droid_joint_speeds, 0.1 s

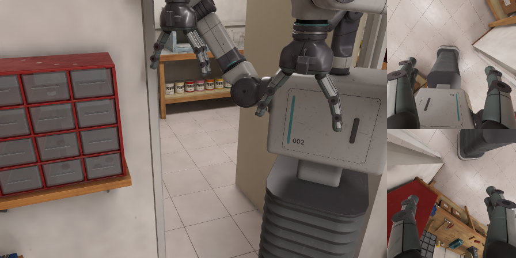R joints 19 141 6 98 -36 103 100, 331 -363 1428, 0 0 -100, 0 100 0, 126, tips 0 -75 146, 12 74 147, -12 74 147. L joints 142 10 -108 74 -42 97 -31, 412 -53 1376, 0 0 -100, 0 -100 0, 126, tips 0 75 145, 12 -74 147, -12 -74 147. Torso joints 324. Camera 1021 13 1607, -82 -40 -41, -44 90 0

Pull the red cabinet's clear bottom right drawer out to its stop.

[0.00, 0.00, 0.00, -0.02, 0.01, 0.02, 0.00, 0.00, 0.000, 0.000, 0.000, 0.000, 0.000, 0.000, 0.000, 0.000, 0.000, 0.00, -0.01, 0.00, 0.00, 0.00, 0.01, 0.01, 0.00, 0.000, -0.010, 0.000, 0.000, 0.010, 0.000, 0.000, 0.010, 0.000, 0.000]
